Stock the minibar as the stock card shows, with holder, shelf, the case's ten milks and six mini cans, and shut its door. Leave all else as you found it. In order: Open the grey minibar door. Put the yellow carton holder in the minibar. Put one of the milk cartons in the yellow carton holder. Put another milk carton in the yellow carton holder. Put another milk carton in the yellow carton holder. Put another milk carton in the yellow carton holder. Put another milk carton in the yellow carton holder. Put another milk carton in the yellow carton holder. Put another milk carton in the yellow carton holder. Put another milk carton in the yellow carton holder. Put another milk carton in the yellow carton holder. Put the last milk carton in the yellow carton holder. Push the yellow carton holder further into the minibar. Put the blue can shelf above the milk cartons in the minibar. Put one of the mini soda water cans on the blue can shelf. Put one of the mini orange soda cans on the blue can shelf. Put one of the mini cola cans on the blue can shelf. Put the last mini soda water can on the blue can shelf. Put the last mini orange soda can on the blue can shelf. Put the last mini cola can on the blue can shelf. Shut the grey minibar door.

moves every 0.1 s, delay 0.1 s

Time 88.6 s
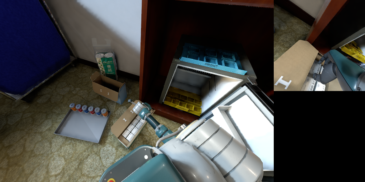C552 R513700347496600496563506577022t515521625i515572625m506543575r490540566l478539560e550637263 E468552

R497504496513500489500i500504501
R498501496512500491500t500499499i500505500e497501495
R500501498507500494500t501495500i500506500
R502502501t501489499i500508499
R502502502500500500500t501488500i500506500
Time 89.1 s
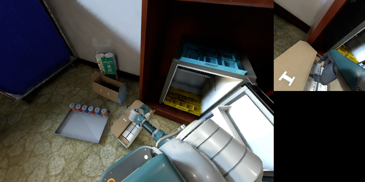C552 R513700346510599513563483576028t514518624i515579626m506543575r490540566l478539560e548638261 E468552

R503502501t501488500
R502501501
Rt501492500
R499502498
R497503496501500498500
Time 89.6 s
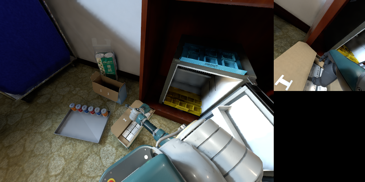C552 R514700347510599513563484576039t515509624i515584626m506543575r490540566l478539560e548638261 E468552

R496505494502500498500t501495500
R495506493503500498500
R495506492503500497500t502494501
R495504493503500497500
R498504496
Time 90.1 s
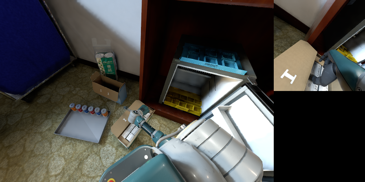C552 R512701346513598517562479576036t515512624i515584626m506543575r490540566l478539560e547638260 E468552

R501504500t501491500
R503504503501500499500
R504503504t500491499
hold
Rt499496499
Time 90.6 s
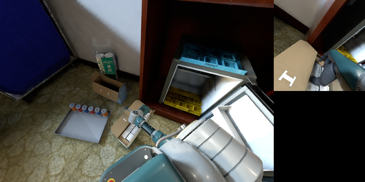C552 R514702347514597518562477575042t516506625i515584626m506543575r490540566l478539560e546638260 E468552

R500500499
Rt499498500
R500501499t499499500
R501503500496500503500t498500500
R502505501492500506500t498498500i500499500
R501503501t500504500i501495500m500500499r500500499
R499503498t500512499i501488499m500500497r500500497l501501498
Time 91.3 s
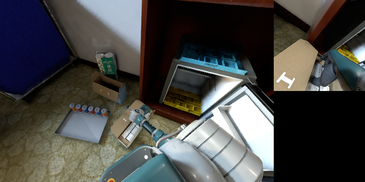C552 R514703347510599512563484576041t515507624i514584625m506543575r490540566l478539560e547638261 E468552

R498503497t501518498i502482498
R498503496t501516499i502482498m500500497r500500497l501501497
Rt501515499i502482498m500500497r500500497l501500498
R499504498t501515498i502483497m500500497r500500497l500500498
Rt501513498i502484498m500500497r500500497l500500498
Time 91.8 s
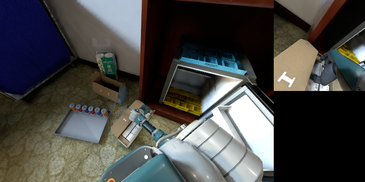C552 R513703347510599512563485576030t515516624i515578625m506543571r490540562l479540557e547638261 E468552

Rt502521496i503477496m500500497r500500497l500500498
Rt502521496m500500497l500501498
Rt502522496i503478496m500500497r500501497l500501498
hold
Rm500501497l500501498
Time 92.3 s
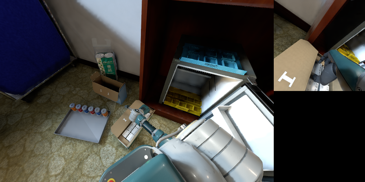C552 R513703347510599512563484576027t515517624i515575625m506543566r490540558l479541553e547638261 E468552

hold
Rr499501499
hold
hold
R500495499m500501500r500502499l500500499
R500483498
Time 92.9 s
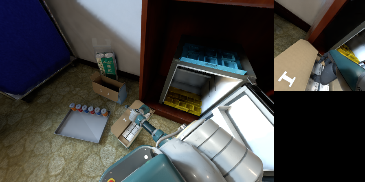C552 R513702347510599512563484576027t515517625i516575625m506544563r490542556l478542551e547638261 E468552

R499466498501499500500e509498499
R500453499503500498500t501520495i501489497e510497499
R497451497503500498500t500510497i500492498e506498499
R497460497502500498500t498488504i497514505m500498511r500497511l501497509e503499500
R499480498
